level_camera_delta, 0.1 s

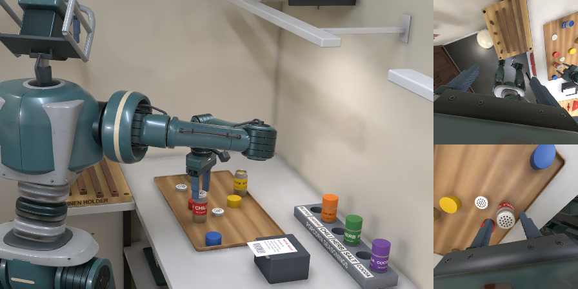R -16 829 1830, 0 100 -1, -43 -1 -90, 58. L -461 416 1991, 0 100 0, 97 0 -23, 110. Base. Camera 933, 1 35 94, 100 -4 0

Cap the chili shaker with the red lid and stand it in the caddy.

R500487503500500499500 L500500500 B500500500
